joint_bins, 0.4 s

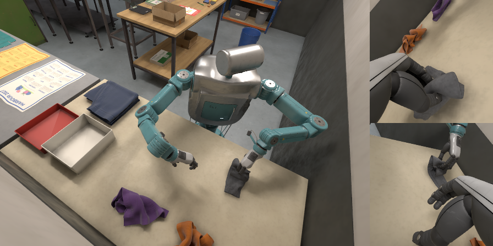R joints 90 36 -49 77 101 -97 -53, 580 -189 917, 0 0 -100, -7 100 0, 59, tips 15 10 124, 21 84 125, 4 84 125. L joints 99 49 -83 121 61 -61 42, 534 110 854, 4 -4 -100, -80 59 -6, 6, tips 16 -39 123, 20 -59 124, 4 -60 124. Torso joints 154. Base. Camera 928 -207 1684, -62 0 -79, -9 99 7

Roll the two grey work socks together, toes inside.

128 128 128 128 128 128 128 158 128 128 128 128 128 128 128 128 128 147 100 128 94 171 85 120 0 128 128 128 128 128 128 128 129 128 128 128 128 128
